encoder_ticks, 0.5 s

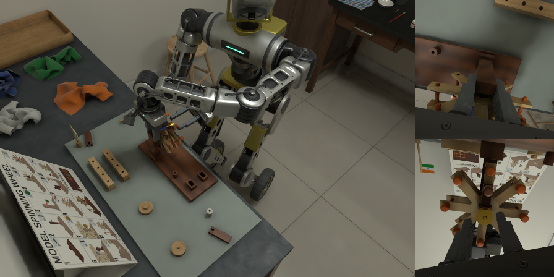R joints 24 8 -73 123 -67 -97 40, 404 -31 136, 98 -21 3, 21 91 -35, 34. L joints 94 -2 -80 60 87 -99 49, 499 -52 144, 3 0 -100, -23 -97 -1, 25. Torso joints 305. Base. Camera 944 473 938, -52 -36 -77, -59 81 2
2319,2143,1213,3442,1289,943,2506,34,3118,2023,1132,2736,3042,918,2611,25,305,0,0,2048

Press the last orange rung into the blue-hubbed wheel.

2329,2148,1244,3426,1322,965,2517,34,3115,2020,1132,2731,3047,915,2606,0,305,0,0,2048
